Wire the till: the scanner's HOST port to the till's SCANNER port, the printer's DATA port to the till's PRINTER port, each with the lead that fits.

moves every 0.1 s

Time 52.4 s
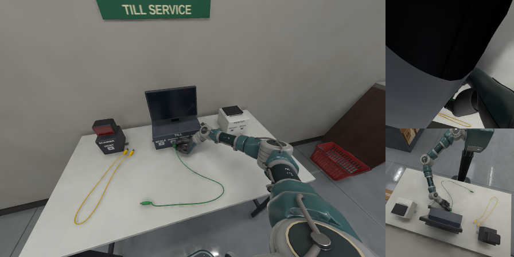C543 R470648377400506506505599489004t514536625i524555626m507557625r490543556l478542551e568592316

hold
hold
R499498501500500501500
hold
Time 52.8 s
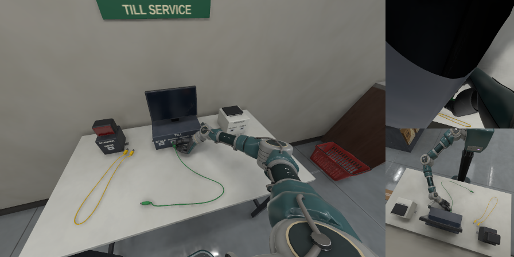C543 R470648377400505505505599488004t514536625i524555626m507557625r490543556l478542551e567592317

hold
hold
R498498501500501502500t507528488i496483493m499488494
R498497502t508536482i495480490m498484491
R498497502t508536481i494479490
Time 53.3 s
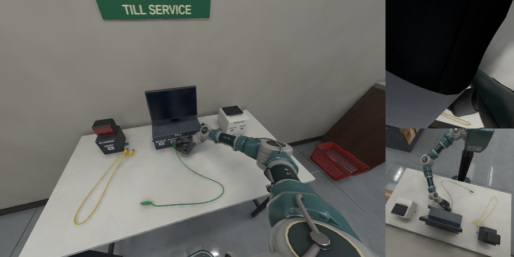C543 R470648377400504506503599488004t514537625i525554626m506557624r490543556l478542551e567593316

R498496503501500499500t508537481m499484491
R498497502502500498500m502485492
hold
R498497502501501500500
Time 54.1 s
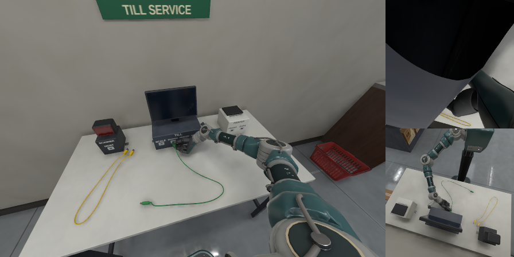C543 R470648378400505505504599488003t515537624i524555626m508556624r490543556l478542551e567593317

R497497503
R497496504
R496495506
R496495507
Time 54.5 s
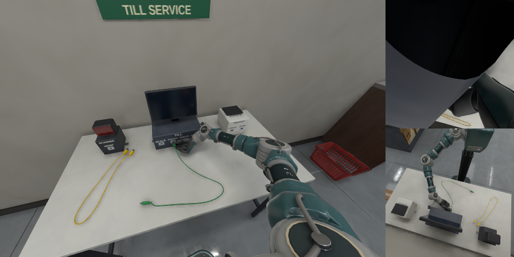C543 R470648378400505505504599488003t514537624i524555626m508557624r490543556l478542551e566593317

R495494508
R495493509
R494493509501501501500t506537481i495480491
R494493510501501502500
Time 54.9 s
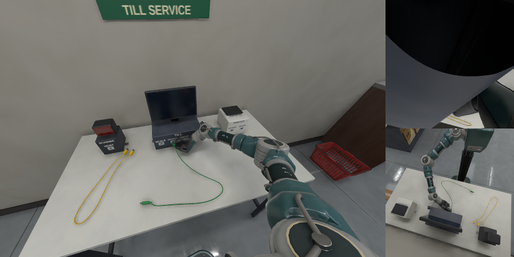C543 R469648379400505505505599487003t514538624i524555626m508557624r490543556l478542551e565593318

R495494507
R497494506501501502500
R497494506
R498494506
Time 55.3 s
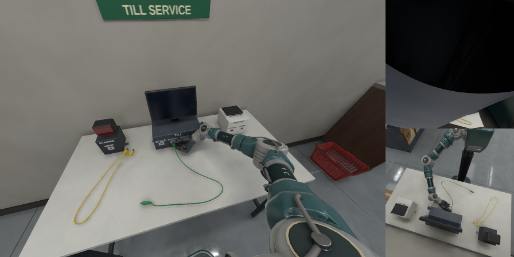C543 R469648380400504505503599487003t512538624i525555626m508558625r490543556l478542551e564593318

R498496504
R499498502
R499498499502501500500
R500499497
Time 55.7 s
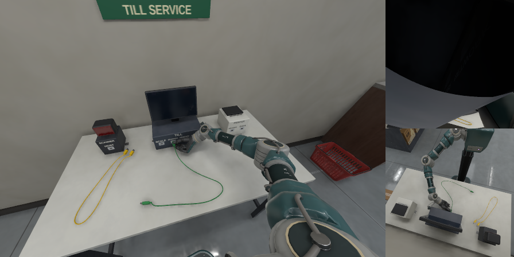C543 R470648379400504505503599487003t513538624i525555626m508558625r490543556l478542551e565593317

hold
R500499498
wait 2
R500499497
R501500496
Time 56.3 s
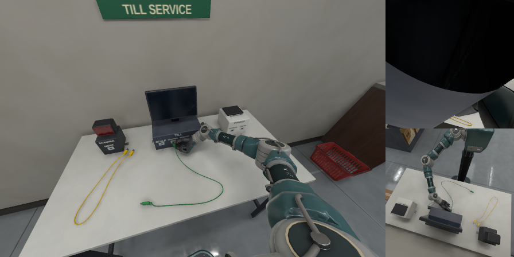C543 R470648378400504506503599488003t514538624i525555626m508558625r490543556l478542551e567593316

hold
R501500496
hold
hold
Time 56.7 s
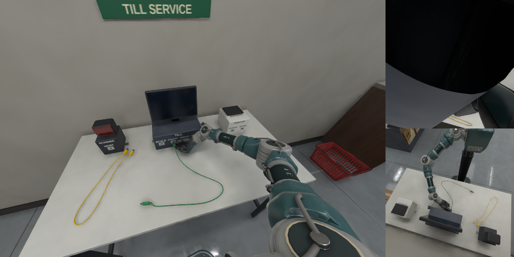C543 R470648378400504506503599488003t514538624i525555626m508558625r490543556l478542551e567593316

R500499497t502520492i497490496m498492496
R500498498t499500500i500499500m500499500
Rt500499500i500501500m500501500
Rt500498500i500501500m501501500
R504498499t500499499i499502499m500502499
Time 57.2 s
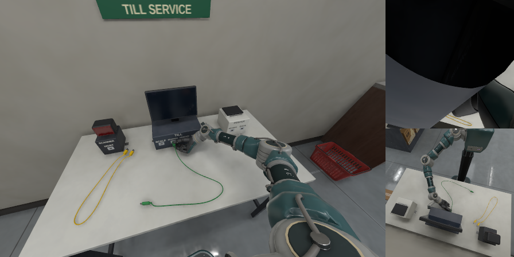C543 R470648378400504506503599488008t514535625i526557627m508560625r490543556l478542551e567593316

R508498499t500498499i499502499m500502499
R514497498t501493500i499510499m500509500r500498503l500498503
R518496496t501491500i499512499m499511500r500499503l500499503
R523494491i499508500m498507501r500498507l501497504
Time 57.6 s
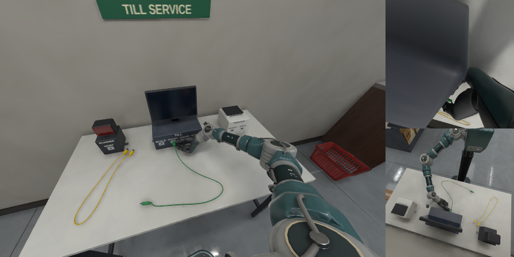C543 R475647378400504506503599488022t514530624i525566626m508568625r490542558l478541553e571592315

R524493484i499502500m498501500r500500504l501499505
R522492477m499497500r500499502l500500503
R516492474r500500502l500500503
R508494482
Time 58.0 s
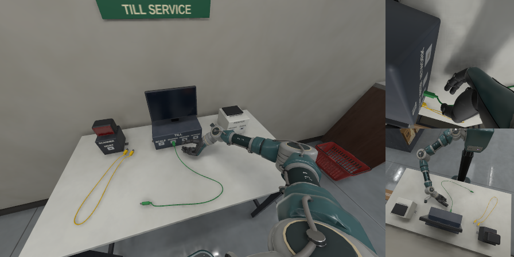C543 R484644370400504506503599488027t515526624i524568626m507568625r490541562l478540557e582588310

R502498492r500500502
Rr500500502l501500501
Rl501500501
hold
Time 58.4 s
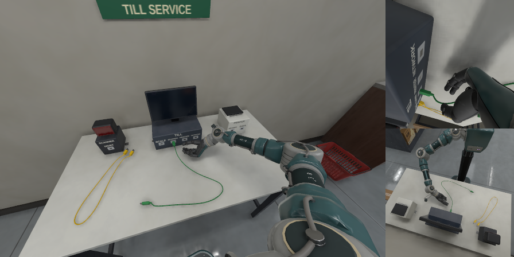C543 R485644369400504506503599488026t515526624i524568626m507567625r490541565l479539559e583588309

Rr500499501
R501487496e505490501
R502467491
R504452483
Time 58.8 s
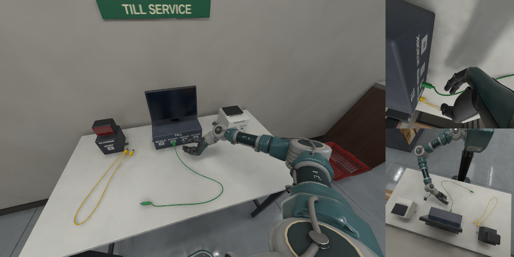C543 R486635367400504506503599488026t515526624i524568626m507567625r490540566l479539559e586584308

R505450474
R507457466
R509467458
R511477450
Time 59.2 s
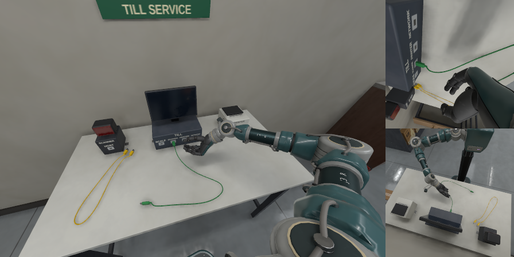C543 R489620352400504506503599489026t515526624i524568626m507567625r490540566l479539559e597573302

R513484447
R513488445
R512490445
R509493456
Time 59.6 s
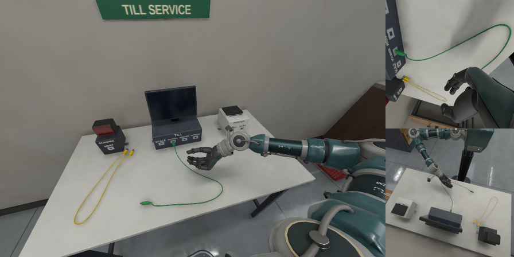C543 R495615331400504506503599488026t515526624i524568626m507567625r490540566l479539559e607564290

R504496477
hold
hold
hold
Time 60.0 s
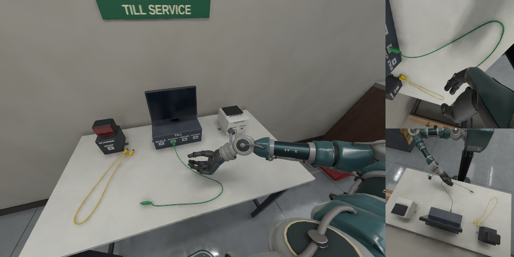C543 R496615328400504506503599488026t515526624i524568626m507567625r490540566l479539559e609562287

hold
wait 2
R498500499
hold
hold
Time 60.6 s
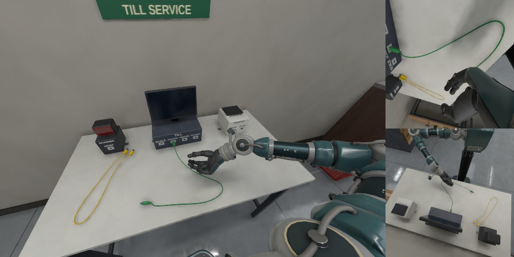C543 R495615328400504506503599488026t515526624i524568626m507567625r490540566l479539559e609562287

hold
B501501500
B506504498
B515511493
B527519488
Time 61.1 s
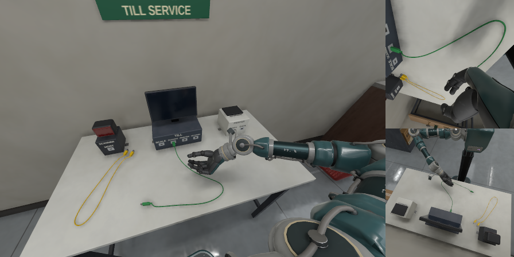C543 R495615328400504506503599488026t515526624i524568626m507567625r490540566l479539559e607562288

B539527484
B548532481
B553535478
B555536477
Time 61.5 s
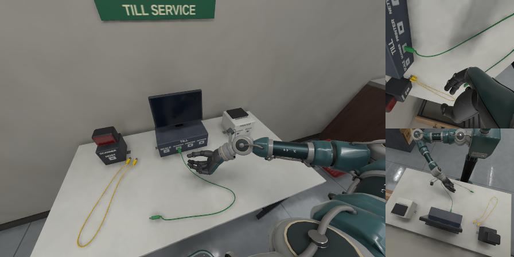C543 R495615328400504506503599488026t515526624i524568626m507567625r490540566l479539559e609562288

R501500499 B554536477
B551534478
B545531481
B537525484
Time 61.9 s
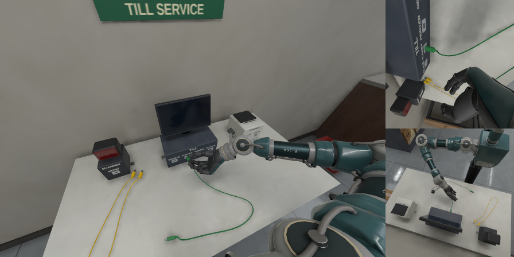C543 R496615328400504506503599488026t515526624i524568626m507567625r490540566l479539559e610562287

B527518489
B516510493
hold
hold
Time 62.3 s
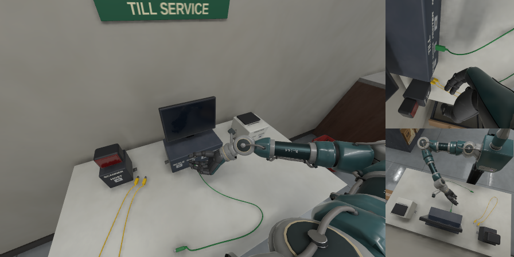C543 R496615327400504506503599488026t515526624i524568626m507567625r490540566l479539559e611561286

hold
hold
hold
hold
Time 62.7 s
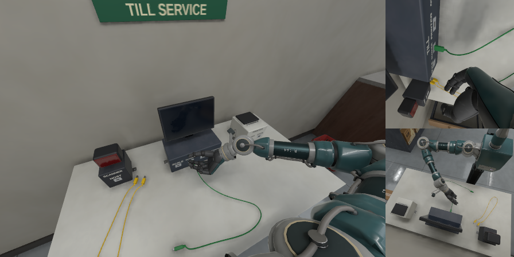C543 R495615328400504506503599488026t515526624i524568626m507567625r490540566l479539559e609562287

hold
hold
R484502493502499493500
R469505489504499486500
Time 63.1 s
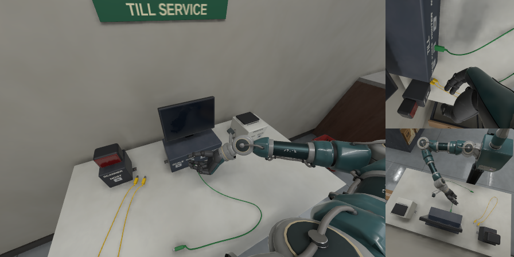C543 R494615327400507505506599489026t515526624i524568626m507567625r490540566l479539559e608563289

R462506490506499482500
R467505492507499481500
R471504492507500481500
R474503492507500481500
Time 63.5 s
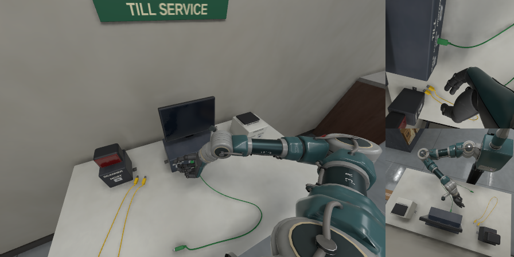C543 R481619324405532505532595498026t515526624i524568626m507567625r490540566l479539559e596572303

R474504492507500481500
R475504492506499481500
R475504492506499481500e447507534
R476504493506499481500e443503531
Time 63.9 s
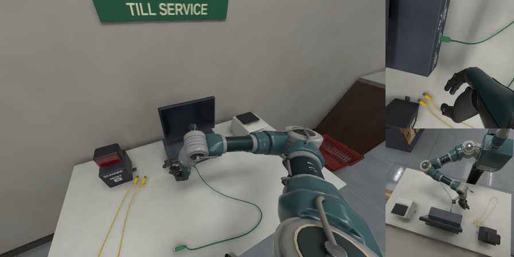C543 R471621321417555508555583507026t515526624i524568626m507567625r490540566l479539559e577578318

R477504493507499481500e441501527
R477505493507499481500e440499523
R477504492506500481500
R476505492506500481500
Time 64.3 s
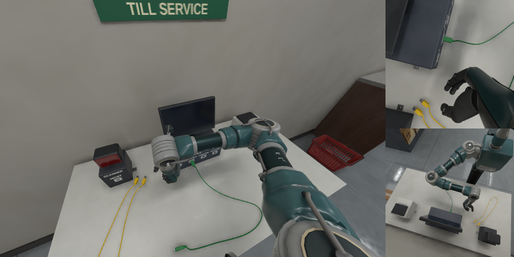C543 R463624319434574514575564515026t515526624i524568626m507567625r490540566l479539559e552577327

R476506492506499481500e437486510
R476507493506499481500e437475507
R475506493506499481500e437469503
R475508493506499481500e434468496
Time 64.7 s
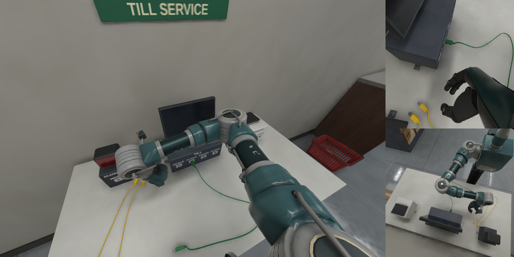C543 R454627317456587520589541520026t515526624i524568626m507567625r490540566l479539559e526569330

R474509493506499481500e434474489
R474510494507499481500e438488483
R472513494506499481500e443506478
R471517494506499482500e447522473
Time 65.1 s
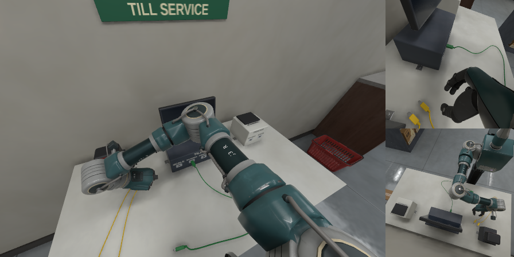C543 R445632315480594528596513524026t515526624i524568626m507567625r490540566l479539559e501563324

R475521496505499484500e457528473
R481521499505499487500
R490515501503499492500
hold
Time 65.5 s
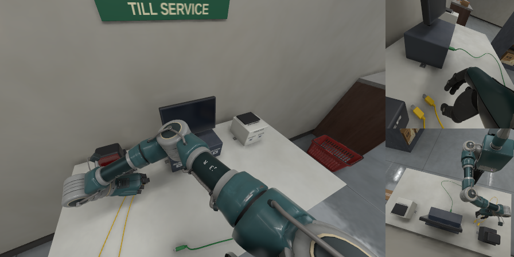C543 R438639315498594533597493525026t515526624i524568626m507567625r490540566l479539559e486572314

hold
hold
hold
hold
hold
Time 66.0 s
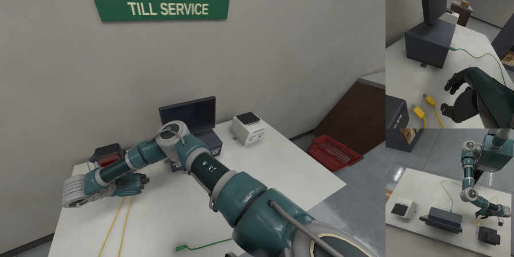C543 R437640315498594534596493525026t515526624i524568626m507567625r490540566l479539559e486572314

R502500499
hold
hold
hold
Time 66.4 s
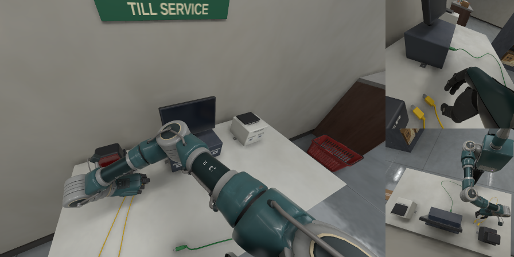C543 R438640315498594534596493525026t515526624i524568626m507567625r490540566l479539559e486572314

R498510506500502500500e500511497
R496521512500503500500e501524494
R496529514501503500500e501531491
R497528512501503500500e501530490
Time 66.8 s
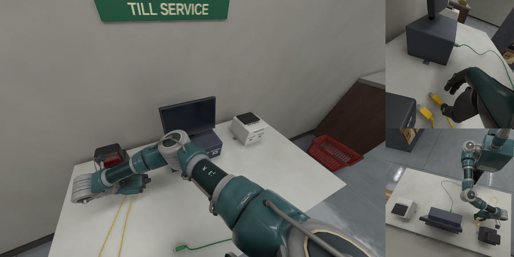C543 R436649320499594534597493522026t515526624i524568626m507567625r490540566l479539559e487580312

R498524509e502527490
R499520507e502523491
R500515505e502516494
R500512503e500510495
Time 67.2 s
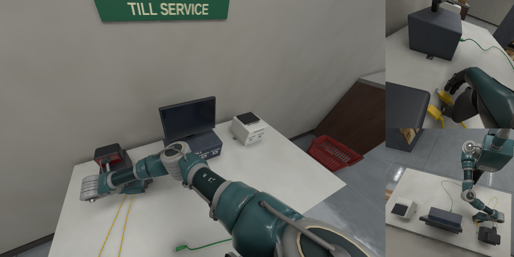C543 R436656323500594534598493520026t515526624i524568626m507567625r490540566l479539559e487589308

R500506502e501506497
Re501502499
R501502500t501502500i500497499m500499500
Rt501508499i499495499m500496499r500501498l500500498
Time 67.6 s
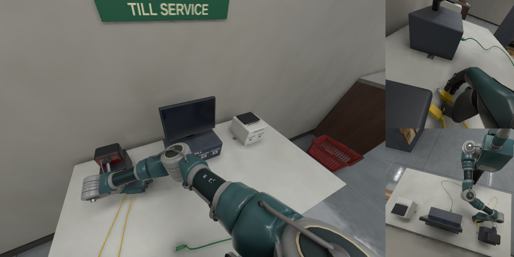C543 R436657324499594534598493521024t515527624i524566625m507567625r490540566l479539559e487590308

Rt502513497i499492498m499494498r500500497
R500501499t501515496i499492498m499492498r500500497l501500497
R500499498t501512496i499493498m499493498r500500497
Ri499493498m500495499r500500497l501501498
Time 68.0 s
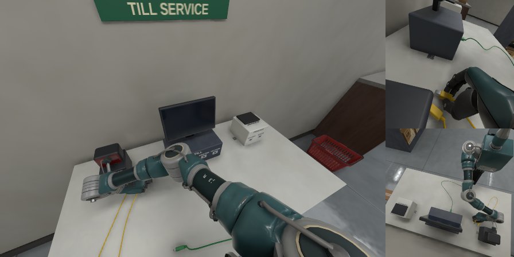C543 R436657323499594534598493521010t516537622i523561624m506561623r490540562l479539556e487590308

Rt501506499i499494499r500500497l500500498
Rt500504499i500495499m500498500r500500497l500500498
Rt500505499m500497500l500500498
Rt500507498i500495499r500501497l500501498
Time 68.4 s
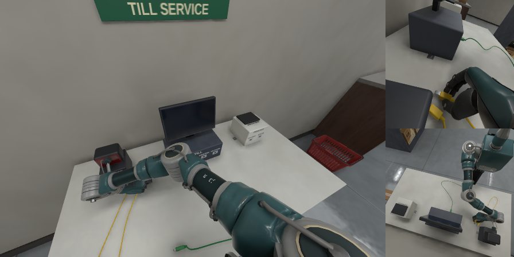C543 R436657323499594534598493521010t516535623i523560624m506561624r490540559l479540554e487590308

Rl500501498
hold
R500499499t501508498m500496499r499501499l500501499
R500495499
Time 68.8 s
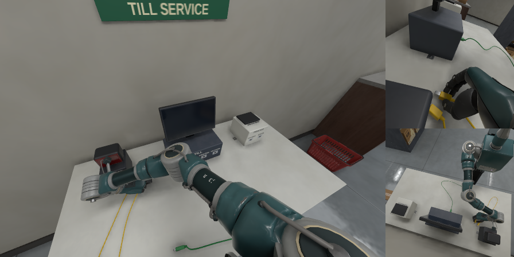C543 R436657323499594534598493521010t515535623i524560625m506561624r490541557l478541552e487590308

R500490499
R501485499t501509498i499494499r500501499e499486506
R500481499e499478508
R500475500e497473509
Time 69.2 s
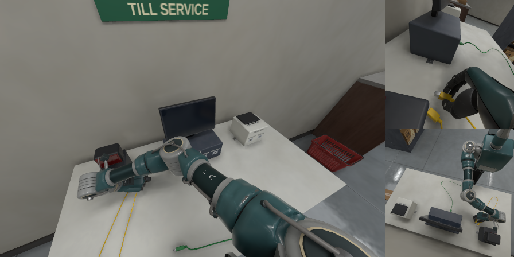C543 R436650323499594534598493521010t516535624i524560625m506561624r490542556l478541551e487585310

R500473500t501511497i499493498m500494498r500501499l500500499e499473509
R501481499e499481506
hold
R500499499
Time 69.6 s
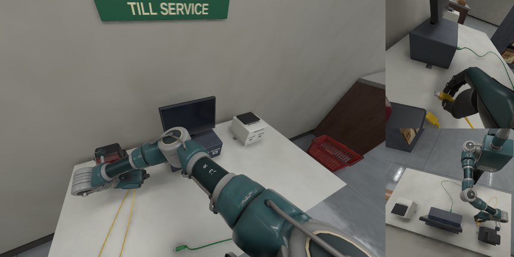C543 R436644323499594534598493521009t515535624i524559625m507560625r490543556l478542551e487577313

hold
hold
R514498495499500504500
R534496488498499510500
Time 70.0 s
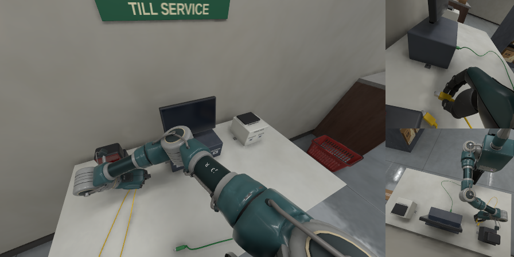C543 R439644322496594533598497521009t515535624i524559625m507560625r490543555l478541551e489577314

R549494485497499515500e560493534
R552494484496498517500t502514496i499493498m499494498e566492531
R549494486495498518500t502515494i498492497m499493497
R545495487494499518500t502517494i498491497m499492497
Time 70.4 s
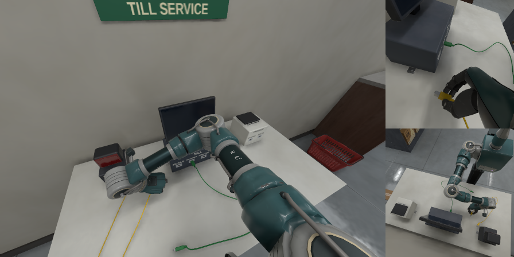C543 R456642317475593529596518523009t516535624i524559626m506560625r490543555l478541551e514575327

R541495489494499518500
R539496490495498518500
R537497491495498518500
R537497492494498518500
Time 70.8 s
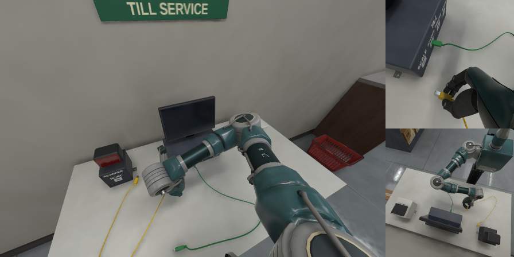C543 R473639313449583520585547523009t516536624i523559626m506560625r490543555l478541551e542574329

R536497493494498517500t502515495i499491497m500493497
R536496494494498517500t502511497i499493498m500495498
R535497495494498518500
R535497497494499518500t501512496
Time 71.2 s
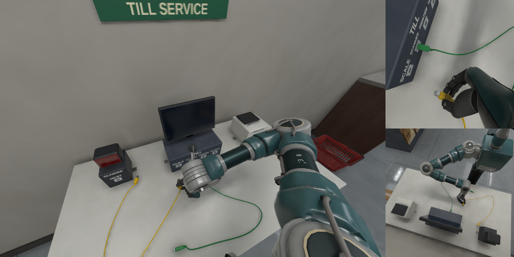C543 R487638311429569512570569520009t516535624i523559626m506560625r490543555l478541551e574572320

R535497499494499518500t501512496
R535497500494498517500t501513495i499492497m500494498
R535497503494498517500m500495498
R535497506494498518500t501514495m500494497
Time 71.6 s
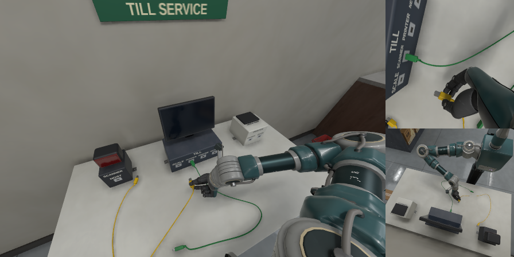C543 R500636312414551504551585514009t516535624i524559625m507560625r490543555l478541551e602565298

R534497511494498518500t501512496i499493498
R532497515494498517500t502514495i499492497
R530499518494498516500t502517494i498491497m499493497
R529501520495499515500t501512496i499494498m499495498
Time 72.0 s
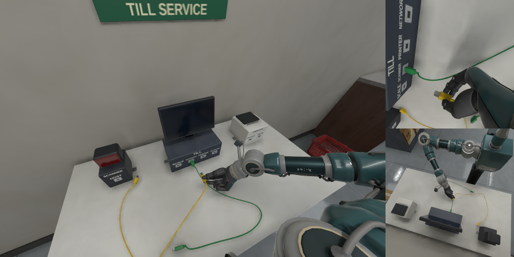C543 R513635318404529499529596507009t516535624i523559625m507559625r490543555l478541551e613558280

R527504521495499514500
R524513523495498514500i499493498
R521522527494498515500
R513525526496499513500
